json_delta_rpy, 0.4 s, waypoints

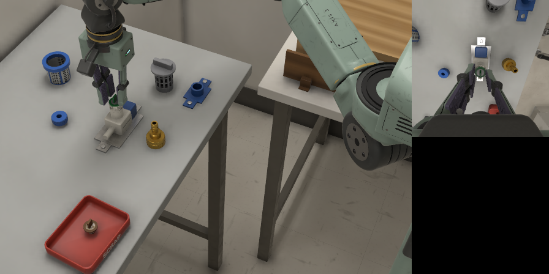R 719 129 948, 0 0 -100, -99 -12 0, 22. Camera 107 800 1820, 34 -57 -75, -86 -52 0

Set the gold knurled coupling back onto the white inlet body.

{"arm": {"position": {"x": -3.6, "y": 0.0, "z": 16.8}, "rotation": {"roll": 0.0, "pitch": 0.0, "yaw": 2.0}, "grip": 0.47}}
